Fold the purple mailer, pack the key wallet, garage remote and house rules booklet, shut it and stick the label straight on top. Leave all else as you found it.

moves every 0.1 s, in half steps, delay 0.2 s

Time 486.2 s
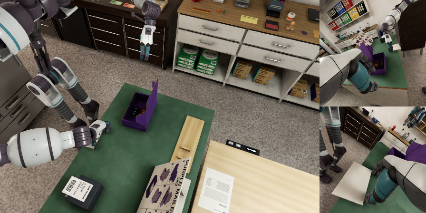C554 R424754382500600500533500594080t521508653i530608655m506609654e320667315 L480699490486598486492513599037t519474653i530416655m506416655e439636623

R490502502
R493502502
R497500500m501499500
R505486497
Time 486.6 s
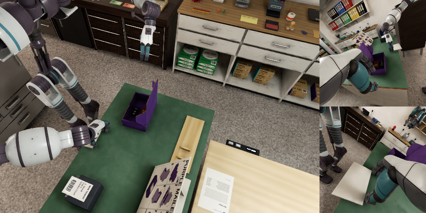C554 R422754383500600500533500594080t521508653i530608655m505609655e319666314 L480699490486598486492513599037t519474653i530416655m506416655e439636623

R511474496
R510476498
Rm499500500
hold
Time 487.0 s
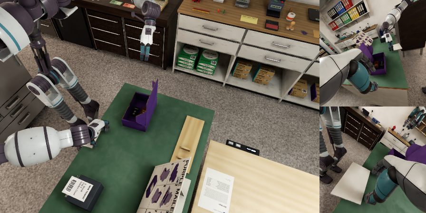C554 R423751383500600500533500594079t521508653i530608655m506608655e319665314 L480699489486598486492513599037t519474653i530416655m506416655e439636623

hold
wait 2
R501502498
hold
hold
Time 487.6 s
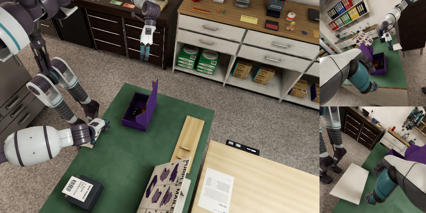C554 R423750383500600500533500595079t521508653i530608655m505608655e319665314 L480699490486598486492513599037t519474653i530416655m506416655e439636623

hold
R494498500t500496500i500504500m500504500
R486496501500498500500t500493500i500507500m500507500
R479494503t500489500i500510500m500510500
R473494504500498500500t500489500i500511500m500511500
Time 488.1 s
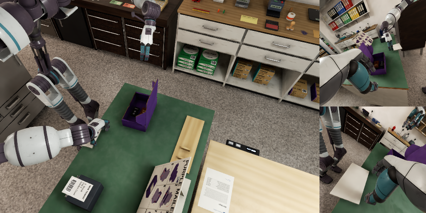C554 R422750382500600500533500595083t521507653i530610655m505610655e319665314 L481699490486598486492513599037t519474653i530416655m506416655e439636623

R471494504500496500500t501489500m500512500
R469494505t501489499i500511499m500511500
R469494505502496501500t500490497i500511497m500511498
R471496504t500490495i500512495m501511496
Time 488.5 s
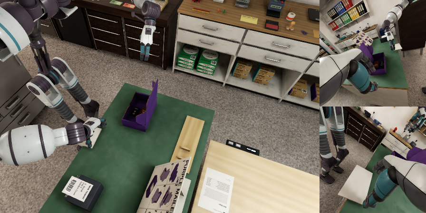C554 R417749383501600500530500595110t521492653i530622655m505624655e315661314 L480699490486598486492513599037t519474653i530416655m506416655e439636623

R469498505t500488494i500512494m501511494
R468498507500498500500t500489495i500506496m500509495
R469498505500496500500i500509494
R471500507t500496498i500506495
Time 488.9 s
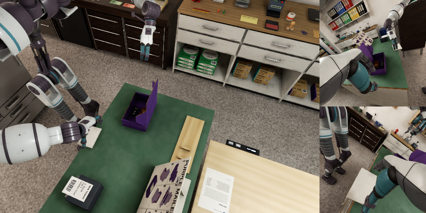C554 R410748384500600500529500596119t521479648i530633652m506637650e311658313 L480699490486598486492513599037t519474653i530416655m506416655e439636623

R469504505500496500500i500505497m500501499
R471504507i500502499
R476502506t500501499
R483502504502498501500
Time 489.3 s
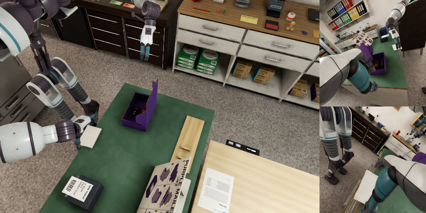C554 R404748386501600500526500597119t522474646i530641647m506641648e307654313 L480699490486598486492513599037t519474653i530416655m506416655e439636623

R490502502
R496502502
hold
hold
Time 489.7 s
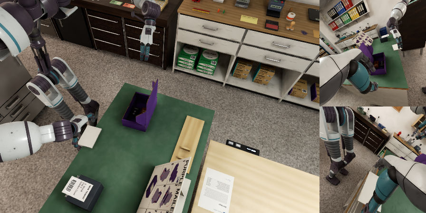C554 R401748387500600500525500597119t522475645i530641647m506641648e306652313 L480699490486598486492513599037t519474653i530416655m506416655e439636623

R499514502
R499526502
R497532500
R500526500
R500522500
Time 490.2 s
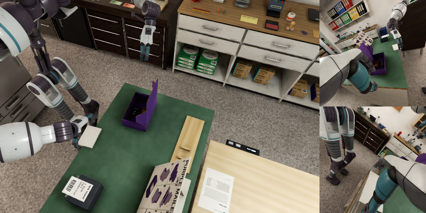C554 R401751387500600501525499597119t522475645i530641647m506641648e306653313 L480699490486598486492513599037t519474653i530416655m506416655e439636623

R500516500
R500512500
R500508500
R500504500
